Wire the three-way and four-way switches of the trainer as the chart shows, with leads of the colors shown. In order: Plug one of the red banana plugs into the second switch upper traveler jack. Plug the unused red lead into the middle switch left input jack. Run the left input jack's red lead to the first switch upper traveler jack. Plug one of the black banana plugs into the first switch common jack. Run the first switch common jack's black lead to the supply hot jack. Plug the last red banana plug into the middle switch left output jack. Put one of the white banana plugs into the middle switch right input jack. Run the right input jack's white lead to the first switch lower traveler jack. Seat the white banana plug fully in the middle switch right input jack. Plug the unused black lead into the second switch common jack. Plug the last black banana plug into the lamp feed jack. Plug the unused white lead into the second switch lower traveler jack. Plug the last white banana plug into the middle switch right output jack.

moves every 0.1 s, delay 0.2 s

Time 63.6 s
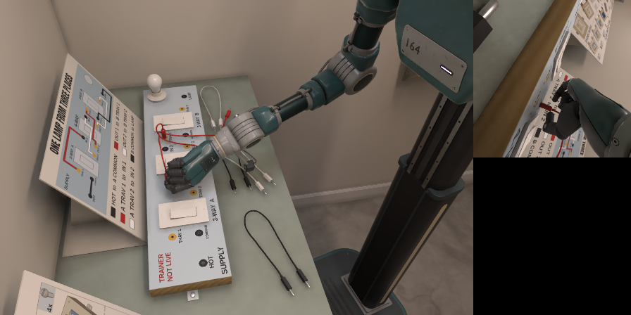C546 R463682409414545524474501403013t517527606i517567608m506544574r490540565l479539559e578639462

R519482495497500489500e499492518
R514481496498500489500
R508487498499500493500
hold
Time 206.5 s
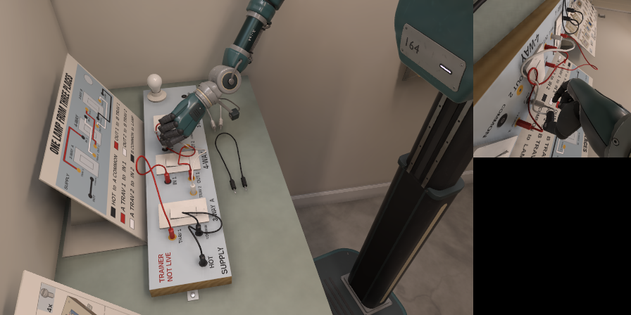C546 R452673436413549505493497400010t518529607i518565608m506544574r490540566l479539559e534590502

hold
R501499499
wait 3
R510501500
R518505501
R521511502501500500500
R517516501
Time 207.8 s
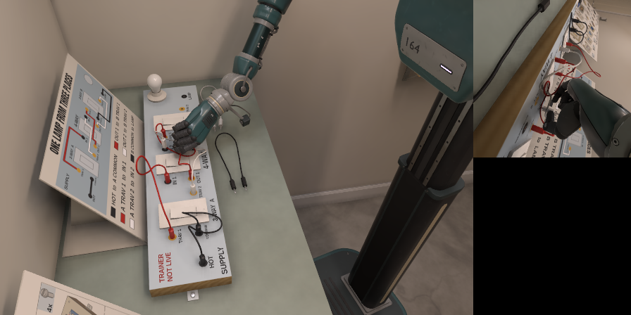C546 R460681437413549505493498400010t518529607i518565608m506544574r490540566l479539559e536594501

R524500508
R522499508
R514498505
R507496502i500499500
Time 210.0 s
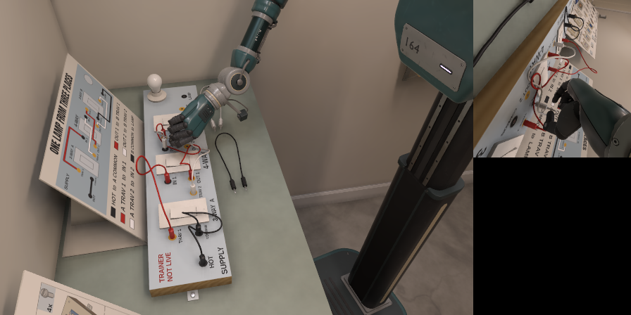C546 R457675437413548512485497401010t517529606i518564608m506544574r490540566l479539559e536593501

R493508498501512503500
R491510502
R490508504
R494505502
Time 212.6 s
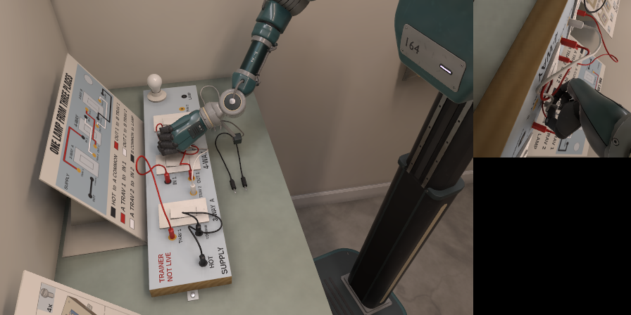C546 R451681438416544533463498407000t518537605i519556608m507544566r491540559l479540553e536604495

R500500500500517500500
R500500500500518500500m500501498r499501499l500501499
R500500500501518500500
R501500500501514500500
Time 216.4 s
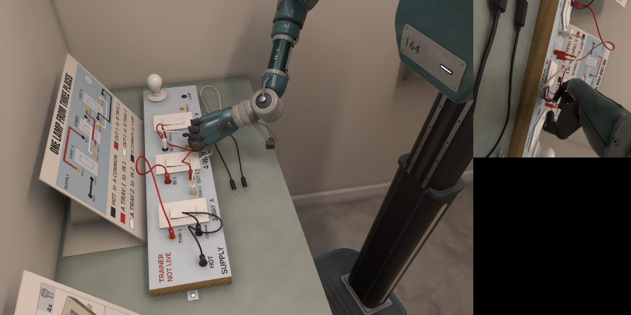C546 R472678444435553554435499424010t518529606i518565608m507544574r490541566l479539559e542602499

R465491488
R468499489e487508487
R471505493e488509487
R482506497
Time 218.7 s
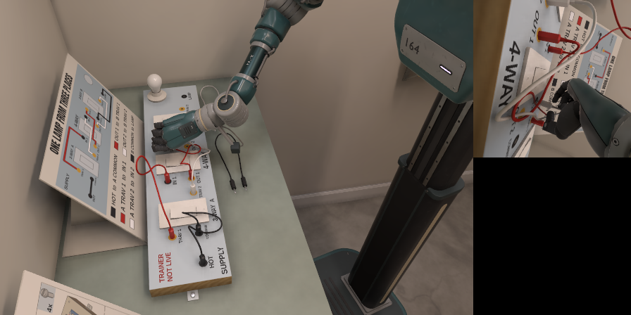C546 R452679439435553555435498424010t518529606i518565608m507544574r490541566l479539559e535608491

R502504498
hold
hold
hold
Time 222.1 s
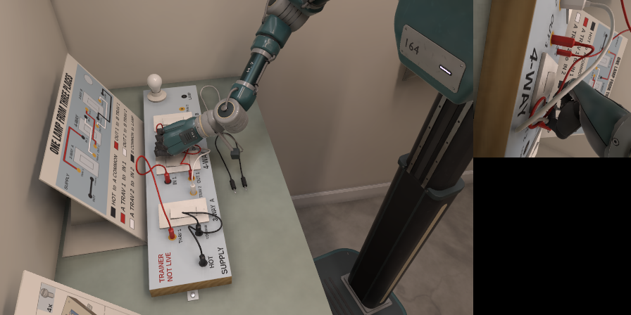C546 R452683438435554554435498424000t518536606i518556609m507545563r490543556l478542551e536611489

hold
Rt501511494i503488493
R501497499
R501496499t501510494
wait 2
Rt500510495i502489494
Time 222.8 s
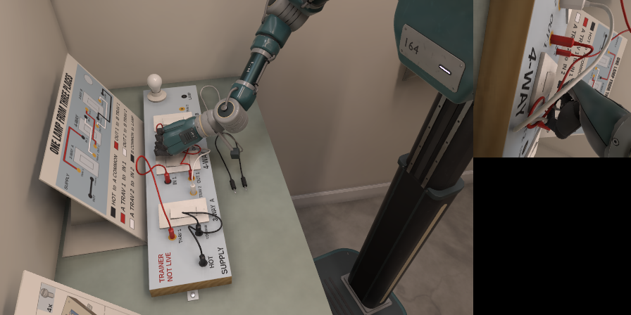C546 R452683438435553555435498424000t519535607i518556609m507545563r490543556l478542551e536611489

Rt499506496i501494495m500499502r500499502l500499501
Rt499499499i500504498m500499506r500499503l501499502
Rt499493501i499510499m499499510r500498508l501498507
Rt499492501i499511499r500499505
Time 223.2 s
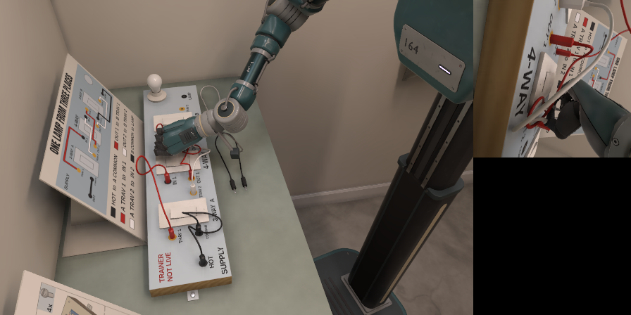C546 R452683438435553555435498424001t519535606i518557608m507544565r490542558l478541552e536611489

Rt499492501i499508500
Rt499497499i499503500m500500502r500500502l500499502
Rl500500501
R502499499t500501499i500499500r500500502l500500501
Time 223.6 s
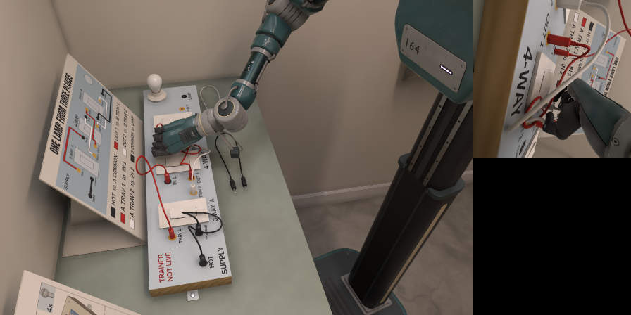C546 R452682438435553554435498424014t517526607i517567608m506543574r490540564l479539559e536611489

R504495498t500501500r500500502
R506491497
R507485495499500498500
R507481494497501497500
R508477494495501495500
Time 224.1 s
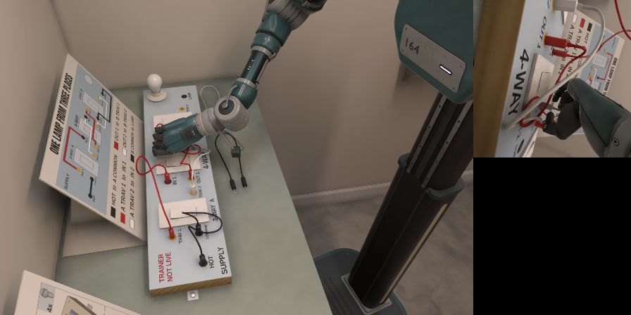C546 R453680437435553554435498424013t517527606i517567608m506543574r490540566l478539559e536609491

R509476494494500492500
R510476492494499492500e493477512
R510479492495500494500e494481509
R507487495
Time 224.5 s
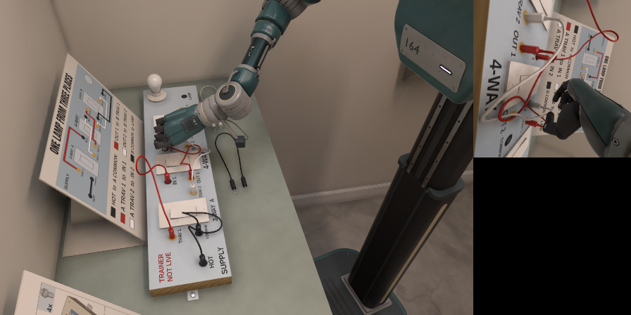C546 R456671435441563550435499424013t517527606i517567608m506543574r490540566l478539559e534601495

R503495498499500499500
hold
hold
hold
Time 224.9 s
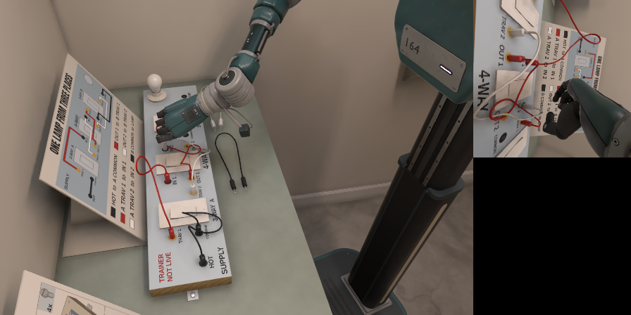C546 R458667433443567548435498424013t517527606i517567608m506543574r490540566l478539559e533599497

hold
R502500499
R501501499
hold
hold
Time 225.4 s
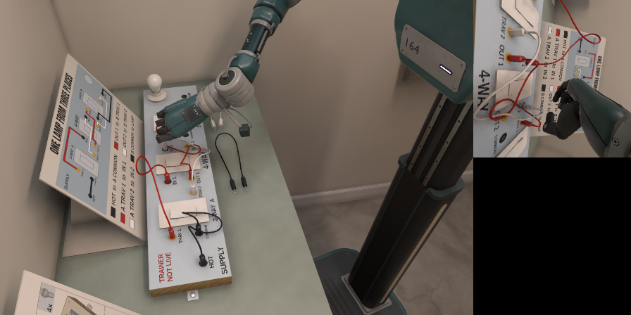C546 R458667433443567548435498424013t517527606i517567608m506543574r490540566l478539559e533599497

hold
R502499500
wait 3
R506495498
R513490497498501499500
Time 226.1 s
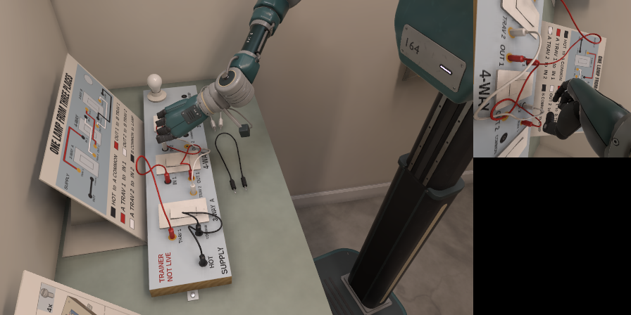C546 R458667433443567548435498424013t517527606i517567608m506543574r490540566l478539559e533599497

R526484495493504497500
R536482494488507496500
R542491492481513493500
R544504490474517489500
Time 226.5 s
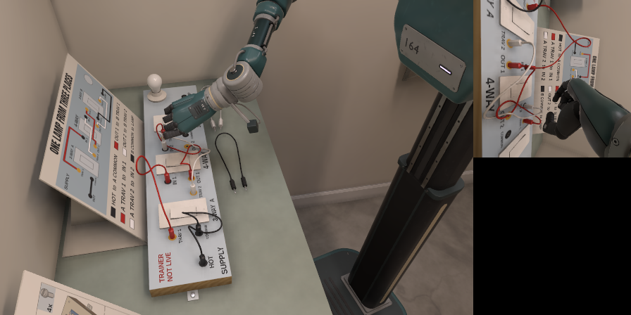C546 R467662431448573544431494428013t517527606i517567608m506543574r490540566l478539559e535595500

R542513490471520488500
R540517491471522487500
R539519491472523487500
R538519491473524487500
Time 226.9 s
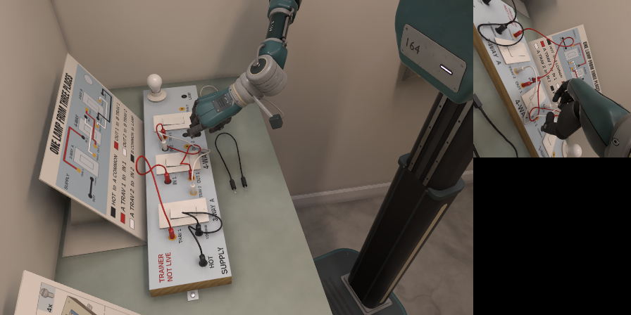C546 R486666427471593521412483455013t517527606i517567608m506543574r490540566l478539559e541595503

R538519490473525487500e519508502
R537521491475525487500
R531528492479522489500
R523534494484518491500
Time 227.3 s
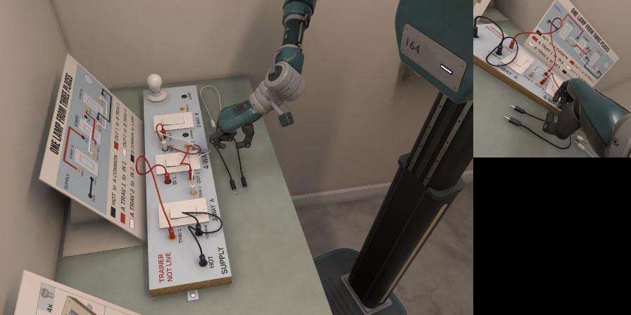C546 R502675422491599490401491495013t517527606i517567608m506543574r490540566l478539559e550600504

R513530496491511495500
R506520498497504498500
R501510499
hold
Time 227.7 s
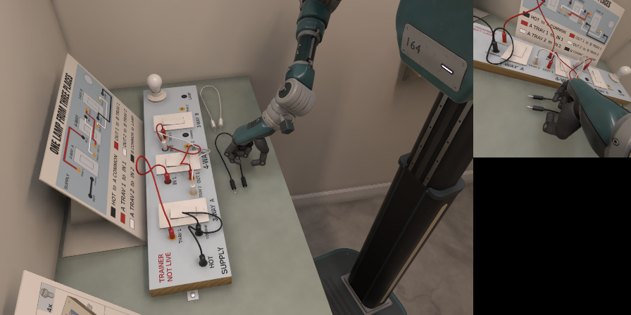C546 R509687421496597476401499514013t517527606i517567608m506543574r490540566l478539559e558607501

R500500499500500500500
R501499499
hold
hold
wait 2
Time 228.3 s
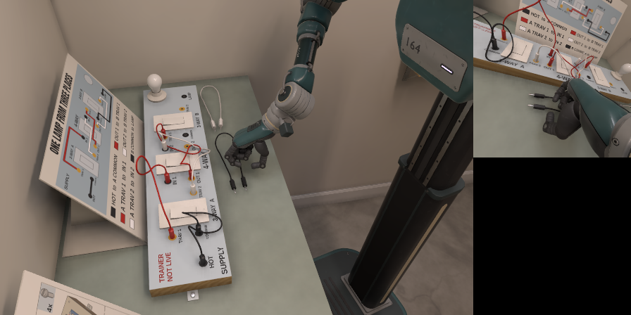C546 R508688421496597476401500514013t517527606i517567608m506543574r490540566l478539559e558607501

R499507495i500499500
R497514491t500504499i500496499m500500499r500500499l500500499
R497519489t500501500i500499500m500500501r500499500l501500500e500515489
R497519491t501504499i501496499m500500499r500500498l501500499
R498516494t500499501i500501501m500500501r500500501l500500501
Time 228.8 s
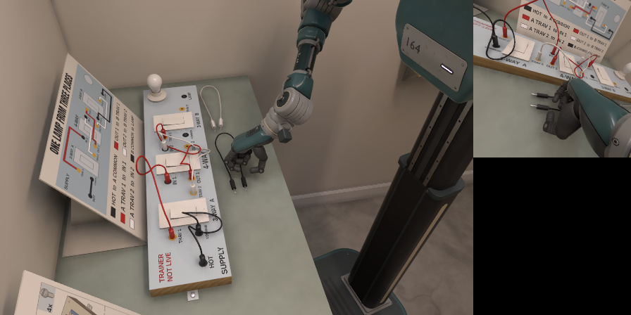C546 R508693418497597476401500514010t517529606i518565607m506543573r490540566l479539559e559612497

R500512497
Rr500500501
R501503500
hold
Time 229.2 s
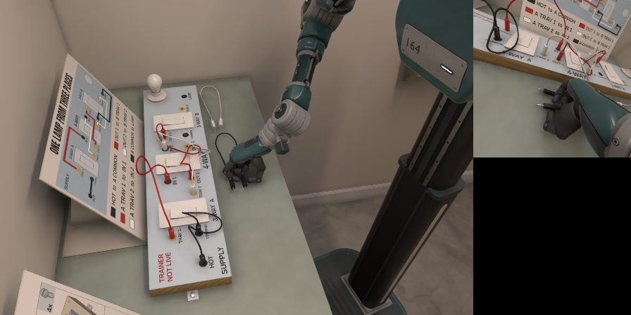C546 R507698416496597476401500514010t517530606i518565608m506543574r490540566l478539560e559615495

hold
Rt500504501i500495500
hold
hold
Ri501495500
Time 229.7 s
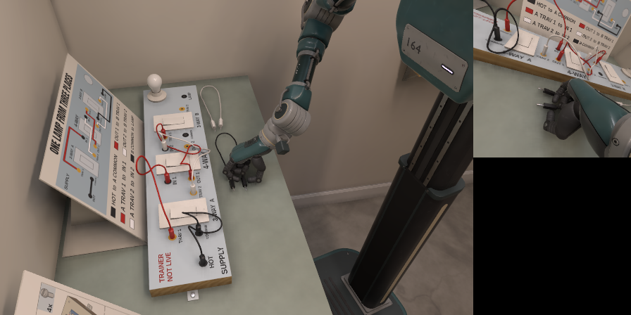C546 R507697416496597476401500514006t517532606i518563608m506543574r490540566l478539560e559615495

R500503500t500502500i501495500
Rt500502500i501495500
Rt499500500i500499499
Rt500502499i500496498m500500499r500500499l501500499
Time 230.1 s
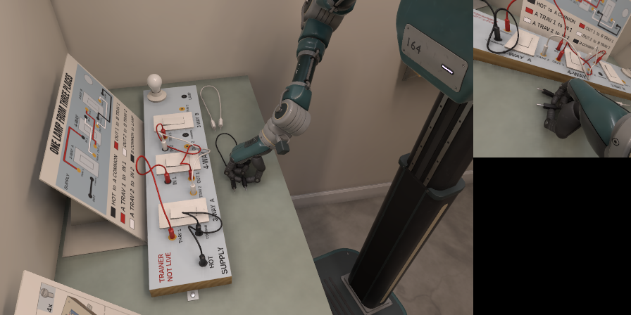C546 R507698416496597476401500514003t518533606i519559608m506543574r490540566l478539560e559615495

Rt500506497i501493496m500500497r500500497l501500497
Rt501509496i502490495
R501501500m500500497r500500497
R501498500t501505498i501494497m500500497r500500497l500500498
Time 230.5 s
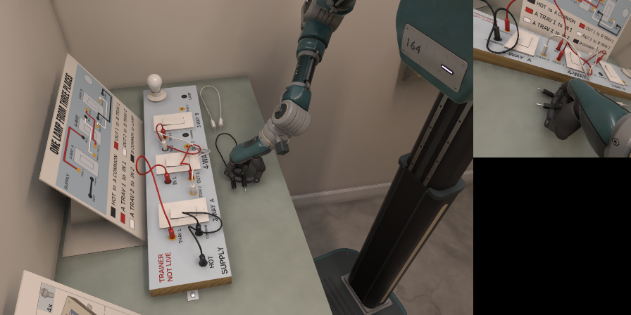C546 R507698416496597476401500514001t518534605i519557607m506543572r490540564l479539557e559615495

R501494499t500503499i500497499m500500497r500500497l500500498
R501491499i500496499m500500497r500501498l500500498
R501487499t500504499m500501498l500501498
R501485500t500505498i501494498r500501499
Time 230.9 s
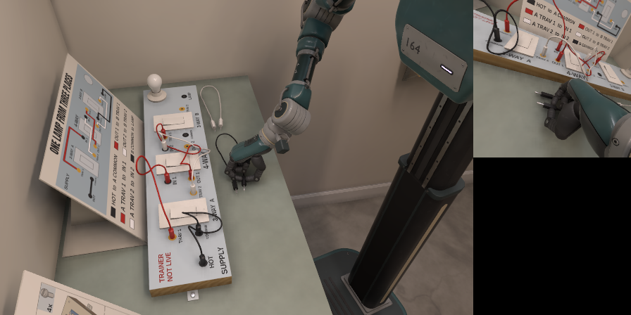C546 R507696416496597476401500514000t518535606i519557607m506543568r490540561l479540555e559615495

R501483500t500506497i501494497m500501499r499501499
R501482499t500507497i501493497m500500499r500501498
R501486499t501508497i502492496m500500498l500500499
R501493499t501509496r500501498l500501499
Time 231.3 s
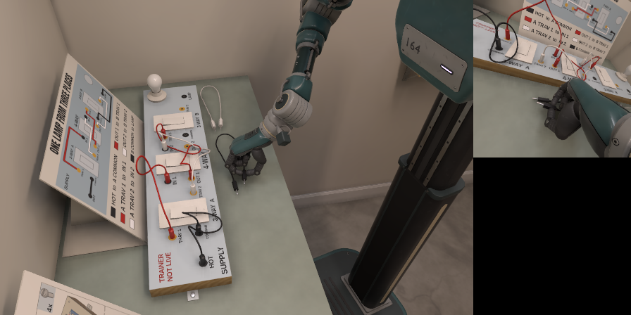C546 R507689416496597476401500514001t518535606i519556608m506544566r490541559l479541554e558612498

Rt501509496i502491495l500501499
Rt501510495i501490494m500501498r499501498l500501499
hold
hold
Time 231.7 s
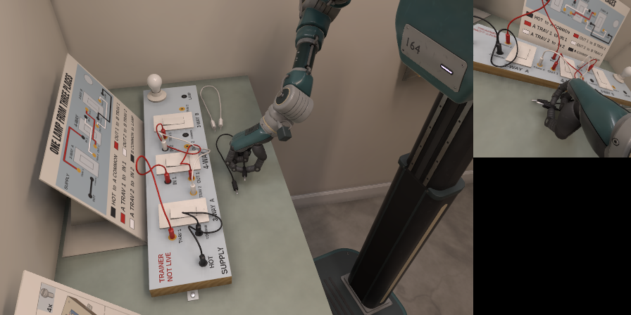C546 R507687416497597476401500514000t518535606i520556608m506544565r490542557l478542552e558611498

hold
R500500499
hold
hold
hold
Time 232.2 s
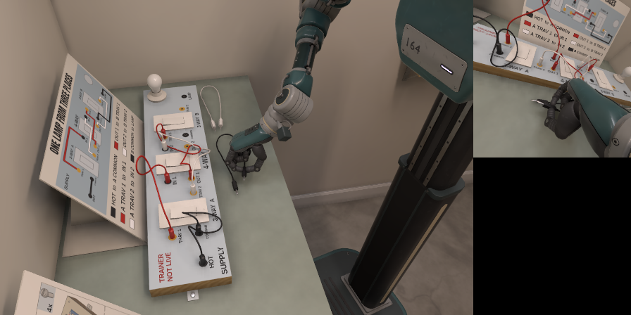C546 R507687416497597476401500514000t518535606i519556608m506545563r489543557l478542552e558611498

R500493500501499500500
R498484501503496501500e489487507
R492472507507490505500e480474513
R485463513512482508500e473461518
R475462521518476510500
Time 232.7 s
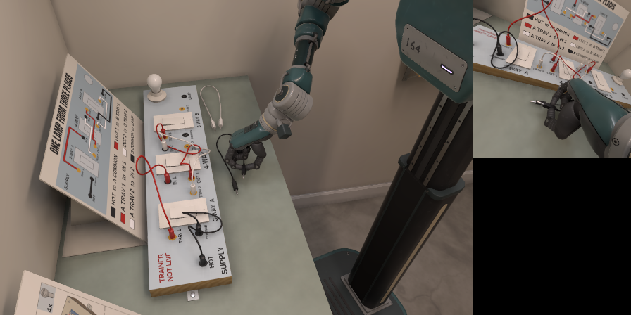C546 R506683417496598479400498510000t518535606i519556608m506545563r489543557l478542552e553606501

R468467527521472512500
R464476530523471514500
R464483530524471515500
R464490531525471516500
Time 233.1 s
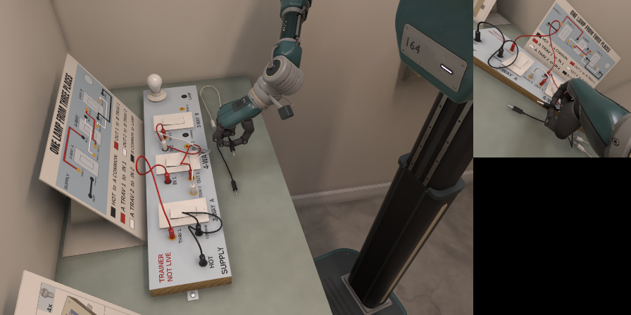C546 R494668427484599501405485471000t518535606i519556608m506545563r489543557l478542552e542585507

R463494532525472516500
R462499532525473517500
R462502531525475517500
R466513527523478515500
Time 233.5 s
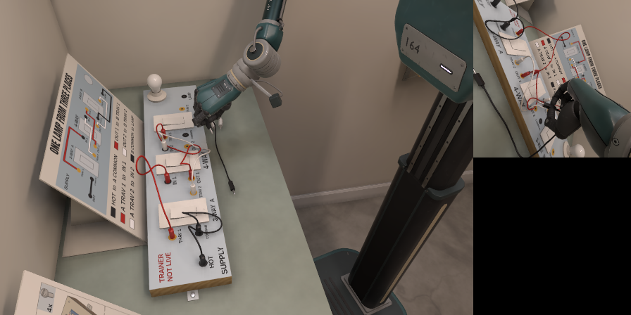C546 R477664441457587524430484430000t518535606i519556608m506545563r489543557l478542552e538574509

R471522521519483513500
R482523511511490508500
R492517504504496503500
R498509500501499501500
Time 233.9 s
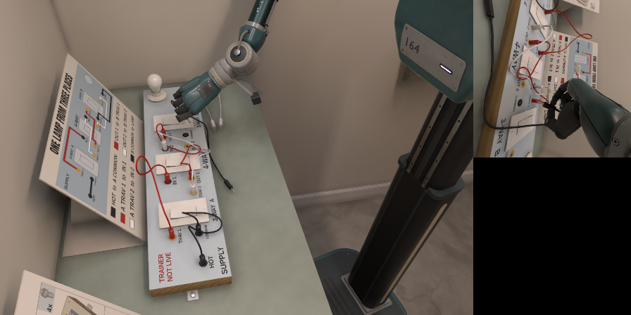C546 R461670452433567532455498411000t518535606i519556608m506545563r489543557l478542552e539580508

hold
hold
hold
hold
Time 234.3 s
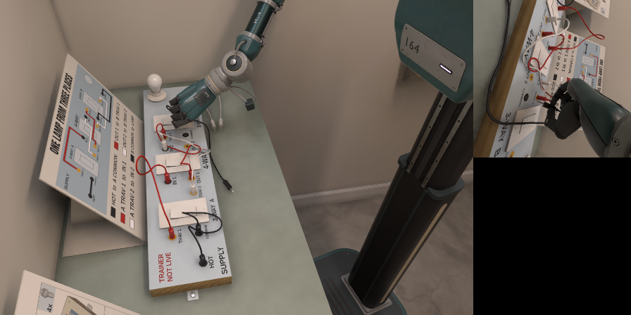C546 R460673453431565532457499410000t518535606i519556608m506545563r489543557l478542552e539583507

hold
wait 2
R501498499
hold
hold
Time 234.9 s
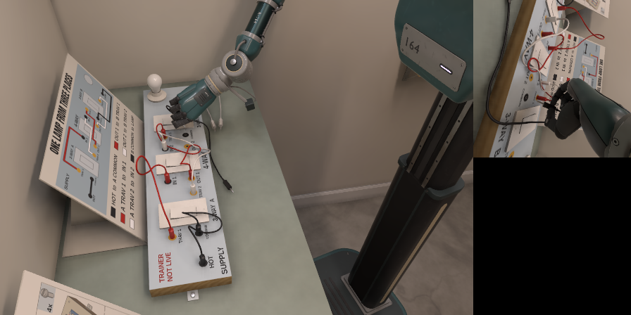C546 R460673453431565532457498410000t518535606i519556608m506545563r489543557l478542552e539583507

hold
R500505499498501500500
R499511500497502500500
R499514500497502500500
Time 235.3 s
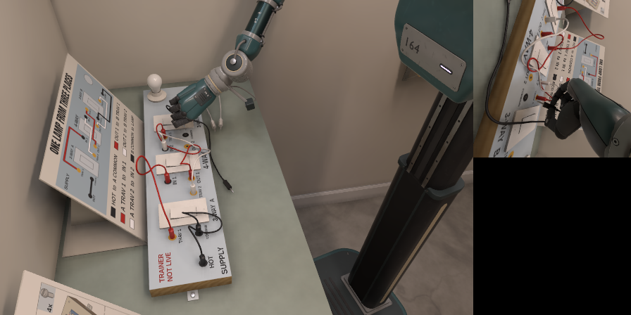C546 R460673453431566531457498410000t518535606i519556608m506545563r489543557l478542552e540584507

R499513500497501500500
R500510499
R501507499
R501503499
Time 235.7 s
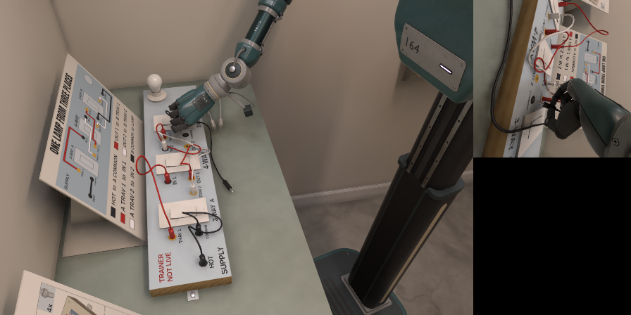C546 R459679453432567530455494411000t518535606i519556608m506545563r489543557l478542552e542590506

hold
hold
hold
R502501499
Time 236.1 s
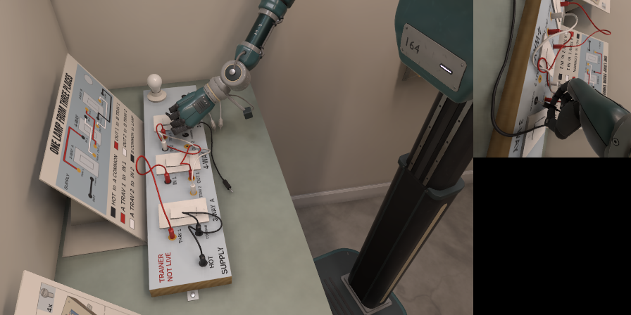C546 R459680453432567530455494411000t518535606i519556608m506545563r489543557l478542552e542591505

hold
hold
R502499499
R501496499
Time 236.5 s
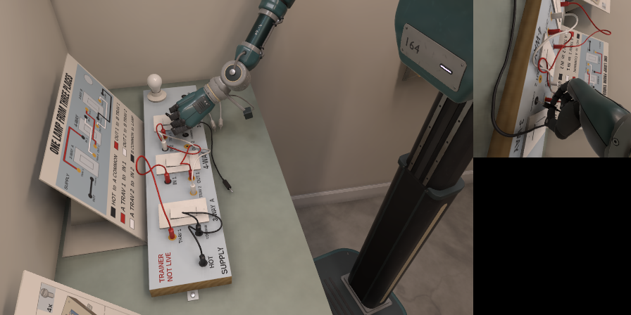C546 R459681453432567530455494411000t518535606i519556608m506545563r489543557l478542552e542591505

R502496499
R503498499
R503501499
R503503499501500501500
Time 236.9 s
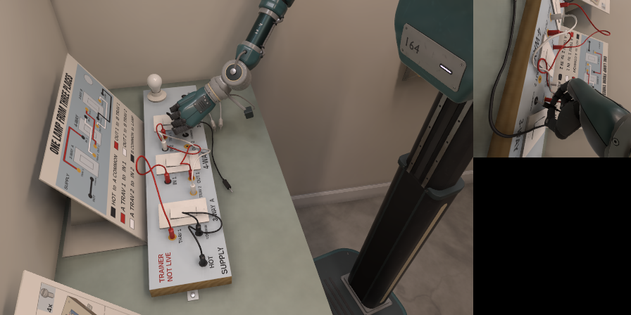C546 R460680453432567530455494411000t518535606i519556608m506545563r489543557l478542552e542590506

R504502498502500503500
R506500497502501505500e502504499
R508499496504501510500
R509499495507500514500t500507497i501491494m500500499r500501499l500500499
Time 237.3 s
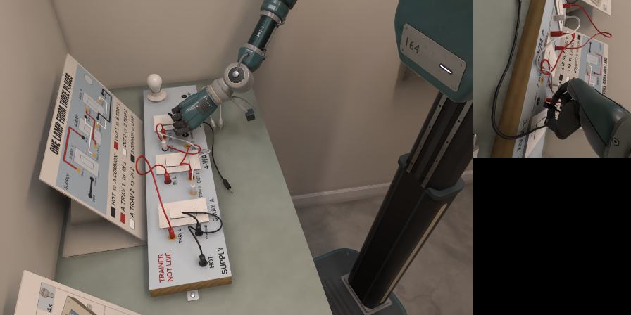C546 R461681453430564532455494411000t518535606i519556608m506545563r489543557l478542552e543592505

R510500495508500516500t501508496i502490493
R510501495508500516500t501509496
R507501496505500511500
Ri499489493
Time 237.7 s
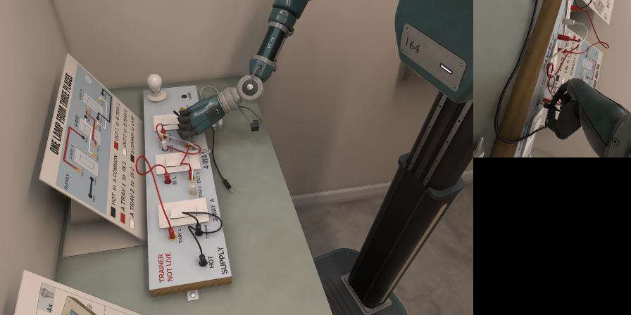C546 R464679452418544538455494411001t518535607i521556609m506545562r490543556l478542551e547599503

hold
Rt503510495
Rt504509495i502492495
Rt503508496i501493496
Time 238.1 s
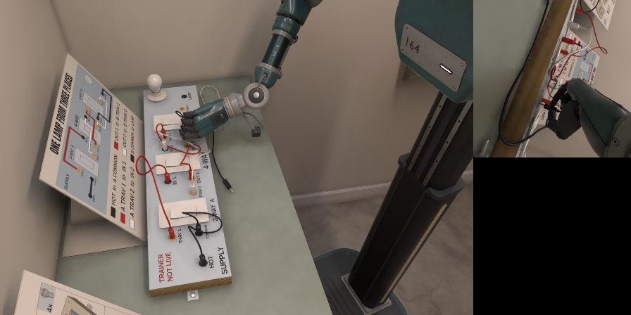C546 R464680452417540538456494411001t516535607i519555608m506545562r490543556l478542551e548601502

R500500500t503510494i502491494
R498501500t503511494i502490494
R498503500
R500504500t503513493i502488493
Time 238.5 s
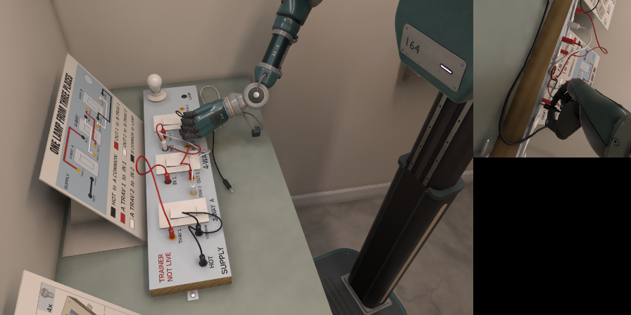C546 R464680452417540538456494411001t517535607i519556608m506545562r490543556l478542551e548601502

R503505500t503515492i502486491
R505505500t504517490i503485490
R505505499t505519488i504483488
Rt505521487i505482486
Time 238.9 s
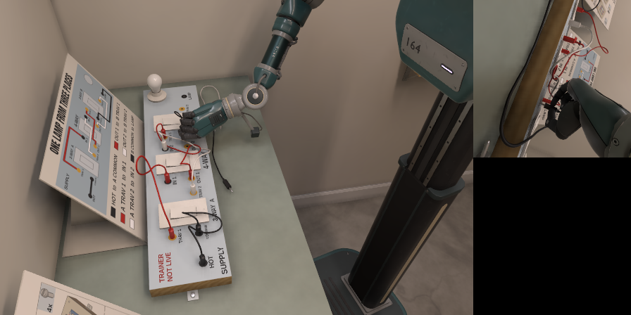C546 R464680452417540538456493411000t517535607i519555608m506545562r490543556l478542551e548602502

Rt505521486i505480485
hold
hold
R502503499
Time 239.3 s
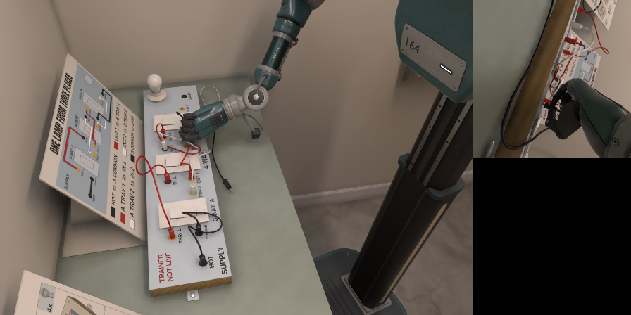C546 R464681452417540539456494411000t517536606i518556609m506545562r490543556l478542551e548602502

R502505500
R503508501
R504511501
R505513501
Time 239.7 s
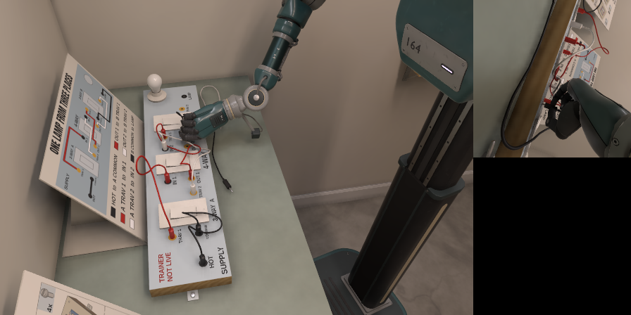C546 R464681452417539538456493411000t517536606i518556609m506545562r490543556l478542551e549603501

R506514502t504520487
R506513502
Rt504521487i505478484
hold
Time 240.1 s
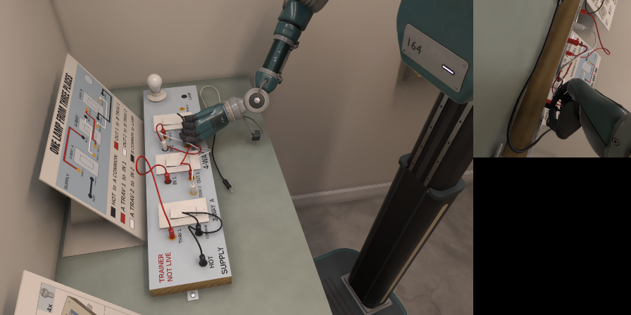C546 R464683452416539538456493411000t515537606i518556609m506545562r490543556l478542551e549604501

hold
R502502499t505519488i505479485
R501497497t505517490i505481487
R500496497t504515491i504483488
Rt503514492i503484490
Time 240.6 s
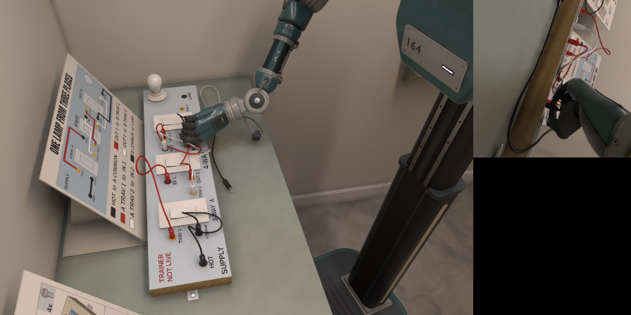C546 R464683452417540538455493411000t516537606i518556610m506545562r490543556l478542551e549604501

Rt503512494i503487492
hold
Rt502512493
R501498499t502508496i502492494m500499503r500499502l501500501
Rt501499498i500503497m500498507r500499503l501499503
Rt500492499i499510498m500498510r500498508l501497506
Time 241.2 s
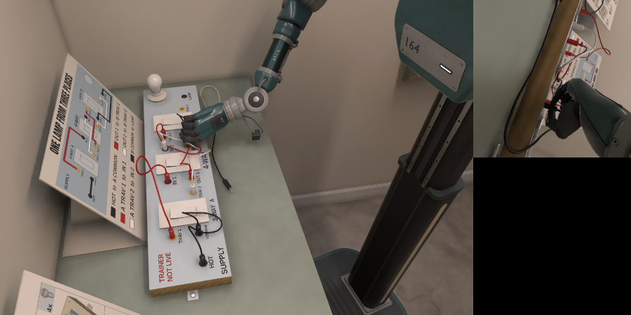C546 R464683452417540539455494411000t517536607i518556610m506545562r490543556l478542551e549603501

Rt500491500i499511499m500500505r500499505l501498507
Rt500492501m500500502
Rt500497500m500501503r500500502l500500502
Rr500500502l500500501
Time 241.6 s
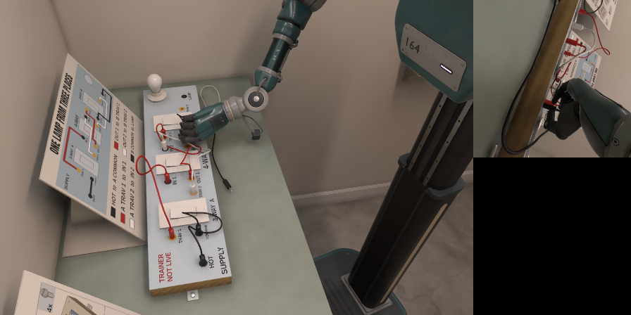C546 R464682452417540538456494411011t517528606i518565608m506543571r490541563l479539558e549603501

R502499499t500501500i500499500
R505497498i500499500m500500501r500500501
R509494496r500499501
R514493493500500498500
